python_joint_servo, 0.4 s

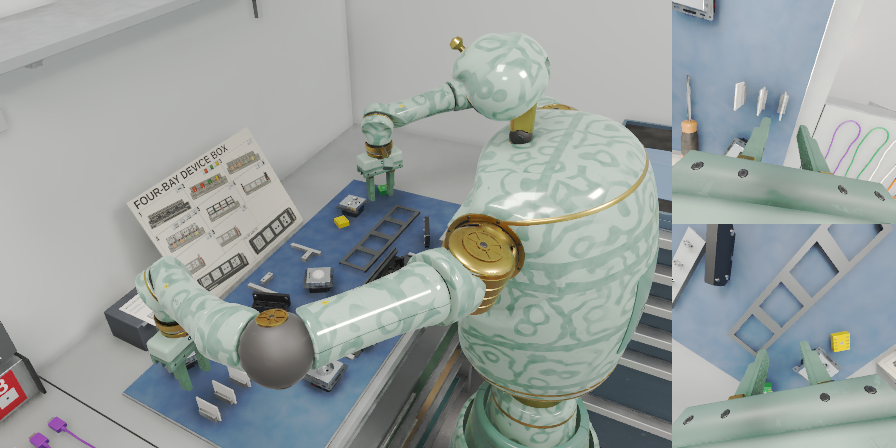R joints 96 53 -95 101 -125 100 -127, 503 -277 96, 0 0 -100, 57 82 0, 44. L joints 117 67 -118 90 125 -93 48, 501 445 128, 0 -1 -100, 1 100 -1, 38. Torso joints 282. Base. Camera -121 884 904, 46 -69 -56, -86 -51 -8
right.servo_j([1.669, 0.919, -1.654, 1.765, -2.179, 1.738, -2.218])
right.gripper.move(0.044)
left.servo_j([2.044, 1.165, -2.059, 1.564, 2.184, -1.624, 0.835])
left.gripper.move(0.038)
torso.move(0.282)
base.move(0.000, 0.000, 0.000)

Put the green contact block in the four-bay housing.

right.servo_j([1.660, 0.961, -1.661, 1.426, -2.121, 1.698, -2.406])
left.servo_j([2.043, 1.164, -2.059, 1.563, 2.184, -1.624, 0.834])
